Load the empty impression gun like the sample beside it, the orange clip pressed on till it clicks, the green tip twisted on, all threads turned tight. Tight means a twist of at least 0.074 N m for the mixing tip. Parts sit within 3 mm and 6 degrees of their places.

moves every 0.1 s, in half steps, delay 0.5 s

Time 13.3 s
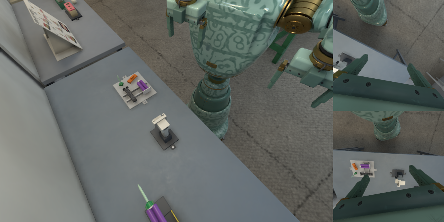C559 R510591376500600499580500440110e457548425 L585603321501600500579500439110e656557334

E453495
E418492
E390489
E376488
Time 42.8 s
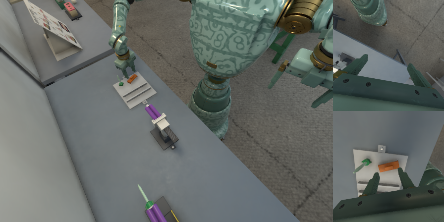C559 R434670416500600500555500584052e440596486 L585603321501600500579500439110e656558334

hold
R501516498
R501532498
R500538500
R498532499499498502500
R500520500
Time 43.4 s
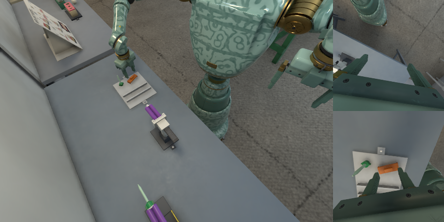C559 R433670417500600500555500583052e440596486 L585603321501600500579500439110e656558334

hold
hold
R502500501500502500460
R502500501500502500460
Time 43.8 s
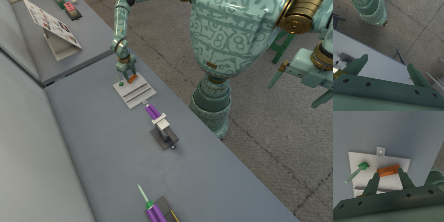C559 R433677416500600500555500584052e440599485 L585603321501600500579500439110e656558334

R502500501500500500466
hold
hold
hold
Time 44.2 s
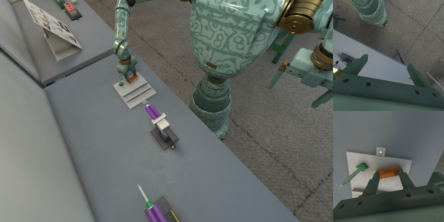C559 R433678416499600500555501584034e440599485 L585603321501600500579500439110e656558334

R500482500
R500460500
R501434498500502500500
R502416494
R509406479501504498500
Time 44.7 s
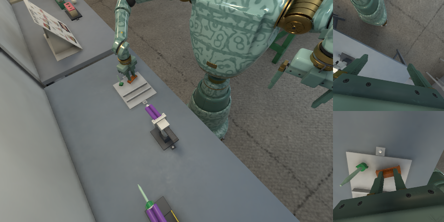C559 R434678416499600500555501584027e440599485 L585603321501600500579500439110e656558334

R518410462499508497500
R530426436500510500500
R540442414500512500500e484492418
R549456398500514500500
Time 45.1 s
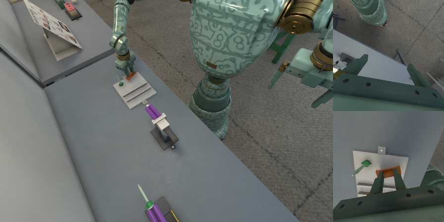C559 R434666416499600499555501583027e440595487 L585603321501600500579500439110e656558334

R552464391498516499500
R553468389498516499500
R553468389498516499500
R554468387497516501500
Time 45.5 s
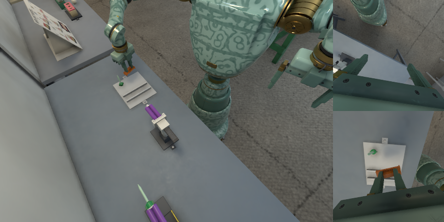C559 R439650404500600499561501579027e437592477 L585603321501600500579499439110e656558334

R554468387497516501500
R553468389497516501500
R555472390497514501500
R559480391497512501500
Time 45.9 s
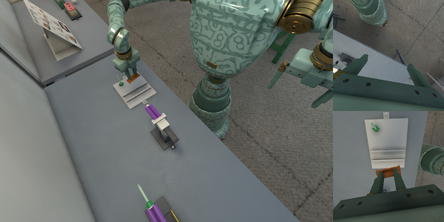C559 R450643381501600499570500572027e438592453 L585603321501600500579499439110e656557334

R563488393498510499500
R564498401
R562504409499502502500
R551508428498502503500
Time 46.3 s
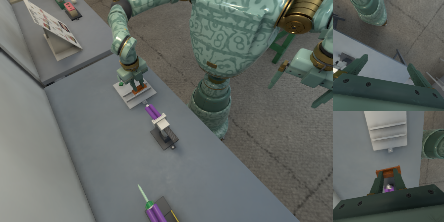C559 R462636358501600499577500564027e445590429 L585603321501600500579499439110e656557334

R538508446
R523506465
R514504478498500499500
R508500488
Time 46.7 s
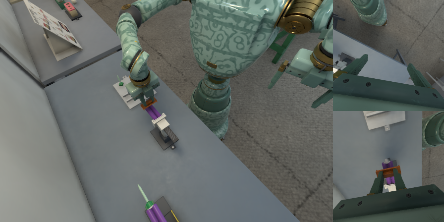C559 R475635337501600499580499560027e460588409 L585604321501600500579499439110e656557334

R503500495
R502500497
hold
hold
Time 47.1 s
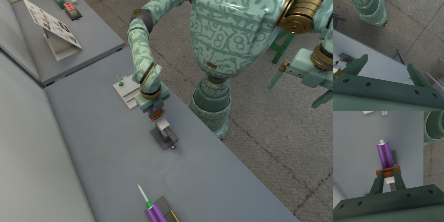C559 R481637329501600498581501559027e470588401 L585603321501600500579500439110e656557334

hold
hold
R497502501489500483500
R494506501477500469500
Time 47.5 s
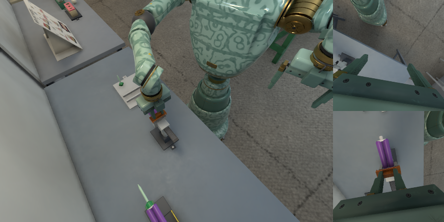C559 R482637327501600498581500559027e471588400 L585603321501600500579500439110e656558334

R493510503475500465500
R495510504480500472500
R502508504488500485500
R508504505
R509508504496500507500
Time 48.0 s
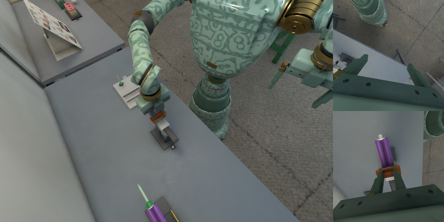C559 R481638327514598488580495559027e466591404 L586604321501600500579500439110e656558334

R503512502491500513500
R501510498491500511500
R503504495498500506500
R504502493512500510500
